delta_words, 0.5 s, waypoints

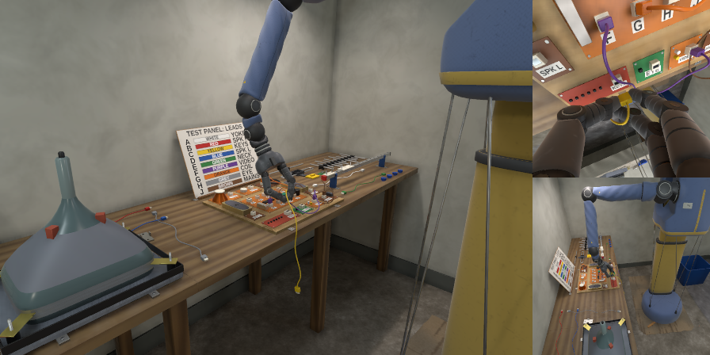R 73 423 1150, 44 87 -24, 85 -31 43, 0, tips 0 -11 175, 15 20 179, -15 -2 173. Base. Camera 1232, 0 29 96, 100 0 0

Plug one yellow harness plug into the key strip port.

R left 1 down 28 away 1 tipnear 3 tipright 2t500522488i500473489m500491495 B500500500
